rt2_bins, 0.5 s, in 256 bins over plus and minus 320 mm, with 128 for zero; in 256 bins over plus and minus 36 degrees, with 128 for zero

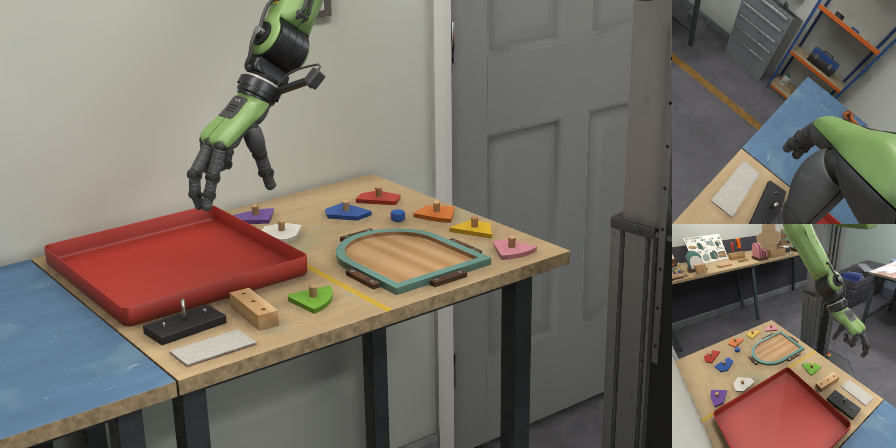R 348 -486 221, 0 0 -100, 100 0 0, 96, tips 15 -12 123, 24 105 124, 6 106 125, -10 40 66. Base. Camera 1212 801 727, -59 -73 -34, -77 64 -4

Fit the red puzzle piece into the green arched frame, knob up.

0 128 128 128 128 128 128 0 128 128 128 128 128 128 128 128 128 128 128 128 68 125 150
